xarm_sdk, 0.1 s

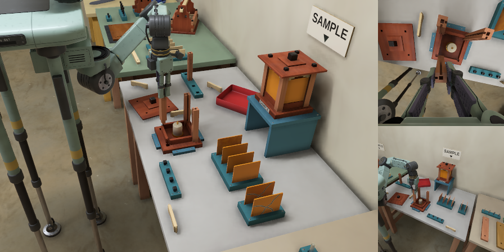R 448 -187 212, 0 1 -100, 22 -98 -1, 21. Base. Camera 204 -1265 859, 25 77 -59, 95 -30 2
arm.set_servo_cartesian([447.9, -186.9, 211.7, -179.3, -0.3, 12.6])
arm.set_gripper_position(146)
base.move(0.0, 0.0, 0.0)

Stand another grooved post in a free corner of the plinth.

arm.set_servo_cartesian([441.5, -244.5, 208.6, -179.7, 0.0, 4.4])
arm.set_gripper_position(78)
base.move(0.0, 0.1, 0.0)
